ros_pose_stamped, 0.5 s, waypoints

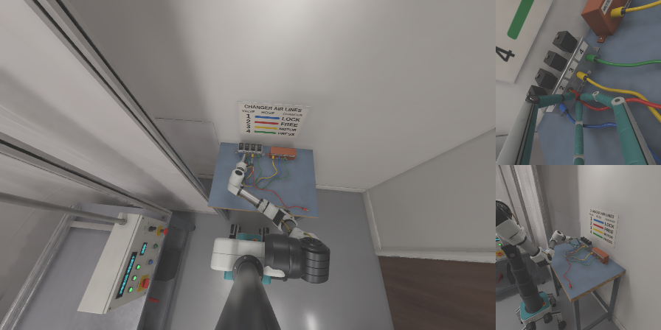R 638 74 48, 79 -11 -60, -60 2 -80, 10, tips 0 -14 199, 8 6 200, -8 6 199. Base. Camera 38 3 1150, 44 4 -89, 9 -100 0
pose: {position: {x: 0.6381, y: 0.0744, z: 0.0485}, orientation: {x: -0.609, y: 0.656, z: -0.346, w: 0.282}}
gripper: {position: 0.0098}
thumb: {thumb_x: 0.0000, thumb_y: -0.0137, thumb_z: 0.1991}
index: {index_x: 0.0079, index_y: 0.0062, index_z: 0.1996}
middle: {middle_x: -0.0079, middle_y: 0.0063, middle_z: 0.1994}
base: {forward: 0.0000, left: 0.0000, turn_left: 0.000}

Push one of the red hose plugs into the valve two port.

pose: {position: {x: 0.6366, y: 0.0764, z: 0.0485}, orientation: {x: -0.636, y: 0.550, z: -0.445, w: 0.308}}
gripper: {position: 0.0000}
index: {index_x: -0.0012, index_y: 0.0051, index_z: 0.1967}
middle: {middle_x: 0.0022, middle_y: 0.0040, middle_z: 0.1957}
